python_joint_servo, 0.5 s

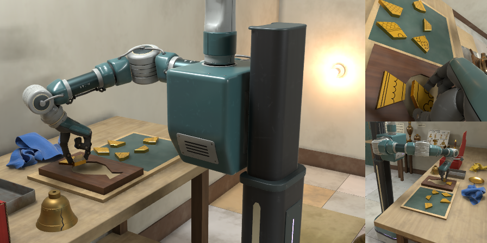R joints 94 -3 -105 67 -83 114 -5, 515 53 64, -1 -1 -100, -29 -96 1, 20, tips 15 23 124, 15 70 125, 6 45 63, -10 42 56, -22 41 51. Torso joints 571. Base. Camera -559 895 571, 60 -75 -29, -78 -63 -1
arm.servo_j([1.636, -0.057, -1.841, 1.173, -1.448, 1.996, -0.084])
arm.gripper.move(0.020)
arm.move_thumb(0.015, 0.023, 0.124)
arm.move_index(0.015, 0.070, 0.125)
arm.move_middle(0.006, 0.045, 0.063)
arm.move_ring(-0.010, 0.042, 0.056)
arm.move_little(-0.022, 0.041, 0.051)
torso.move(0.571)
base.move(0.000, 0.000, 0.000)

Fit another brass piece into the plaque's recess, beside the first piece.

arm.servo_j([1.617, -0.061, -1.827, 1.176, -1.496, 1.997, -0.104])
arm.gripper.move(0.004)
arm.move_thumb(0.015, 0.034, 0.122)
arm.move_index(0.017, 0.058, 0.123)
arm.move_middle(0.006, 0.045, 0.062)
arm.move_ring(-0.010, 0.043, 0.056)
arm.move_little(-0.021, 0.041, 0.051)
torso.move(0.574)
